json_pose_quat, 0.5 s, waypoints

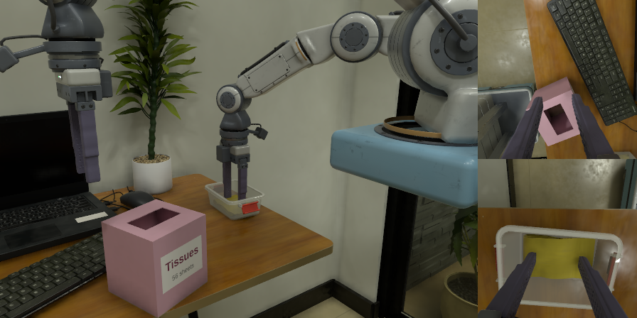R 790 121 781, 0 0 -100, -100 8 0, 60. L 595 502 972, 0 0 -100, 100 0 0, 41. Camera 42 627 1134, 79 -55 -27, -57 -82 0
{"right": {"position": [0.790, 0.121, 0.781], "rotation": [0.002, -0.678, 0.735, -0.001], "gripper": 0.060}, "left": {"position": [0.595, 0.502, 0.972], "rotation": [0.001, 0.708, 0.707, -0.001], "gripper": 0.041}}

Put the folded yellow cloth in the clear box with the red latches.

{"right": {"position": [0.790, 0.121, 0.902], "rotation": [0.001, -0.678, 0.735, -0.001]}, "left": {"rotation": [0.002, 0.707, 0.707, -0.002]}}
